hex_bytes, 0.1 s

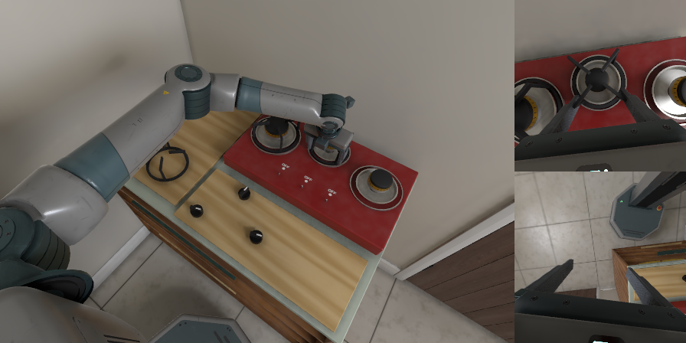R 267 531 -160, 0 100 0, -64 0 77, 128. L 226 728 567, 18 95 26, 82 0 -57, 99. Base. Camera 827, 0 83 56, 100 0 0

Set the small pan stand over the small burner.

8008008008008008000008007FC8077F67F27FE1EB800800800
